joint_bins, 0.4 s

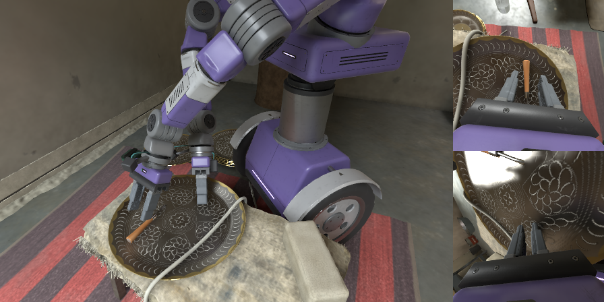R joints 2 111 12 65 141 7 49, 422 145 329, 19 56 -81, -26 -77 -59, 16. L joints 22 100 23 60 54 -42 112, 590 173 376, 44 24 -87, 51 -86 3, 42. Torso joints 26. Camera 554 693 864, -30 -78 -55, -93 36 0

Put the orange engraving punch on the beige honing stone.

128 128 128 128 128 128 128 49 125 154 128 80 141 146 101 114 128
